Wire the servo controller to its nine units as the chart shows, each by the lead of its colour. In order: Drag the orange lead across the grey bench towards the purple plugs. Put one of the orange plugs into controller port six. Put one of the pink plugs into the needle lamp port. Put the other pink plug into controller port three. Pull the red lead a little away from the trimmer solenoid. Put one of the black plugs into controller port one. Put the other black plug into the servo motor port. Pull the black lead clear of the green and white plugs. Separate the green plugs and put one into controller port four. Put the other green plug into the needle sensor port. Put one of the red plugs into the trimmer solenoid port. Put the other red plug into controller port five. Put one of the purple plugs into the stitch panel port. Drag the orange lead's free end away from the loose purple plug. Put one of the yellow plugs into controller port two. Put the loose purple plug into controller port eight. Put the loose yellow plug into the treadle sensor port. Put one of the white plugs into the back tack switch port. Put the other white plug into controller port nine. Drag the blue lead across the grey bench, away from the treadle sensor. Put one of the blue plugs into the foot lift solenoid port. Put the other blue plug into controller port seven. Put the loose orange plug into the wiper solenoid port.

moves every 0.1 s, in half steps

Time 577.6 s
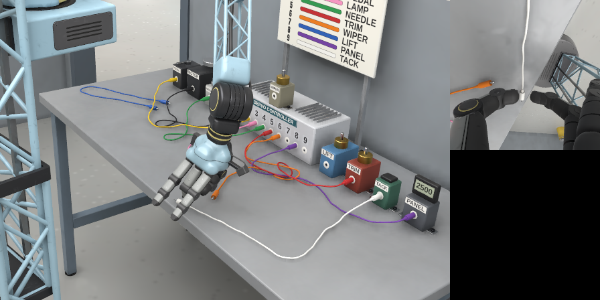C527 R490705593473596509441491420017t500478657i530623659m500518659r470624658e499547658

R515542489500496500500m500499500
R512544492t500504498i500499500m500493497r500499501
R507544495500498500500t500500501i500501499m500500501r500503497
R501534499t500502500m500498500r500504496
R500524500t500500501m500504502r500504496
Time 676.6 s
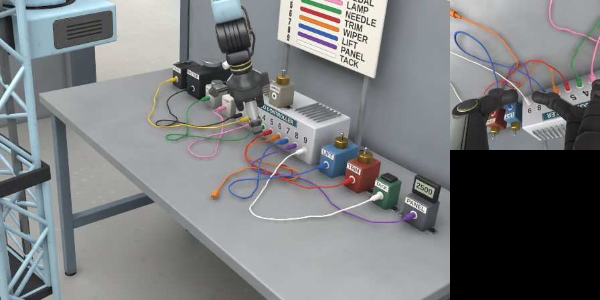C527 R528686657528596503498497600024t500476658i530624657m500523660r470622659e471512673

R466514440501570501500
R467514441501570501500
R467514441501570499500
R466514442501568499500
R463514442501568499500
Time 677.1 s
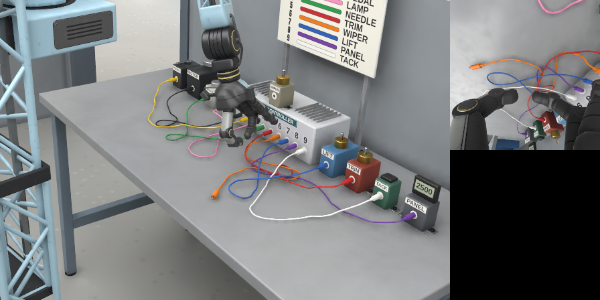C527 R519690641525596488559495581024t500476658i530624657m500523660r470622659e472514673

R466514442501570499500
R467516441501570499500
R467516441501570499500
R464518441501568499500
R466520442501568499500
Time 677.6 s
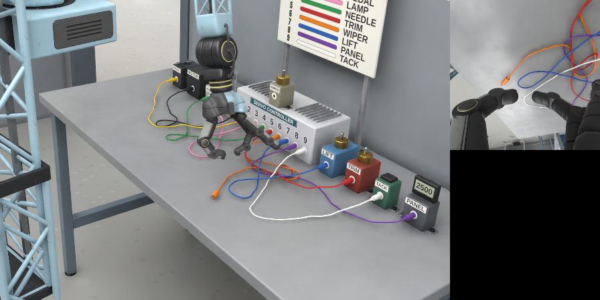C527 R510694625516596476595492529024t500476658i530624657m500523660r470622659e479516669

R470526449501560499500
R478532462500548500500
R489534477500528500500
R495530490
R497518497
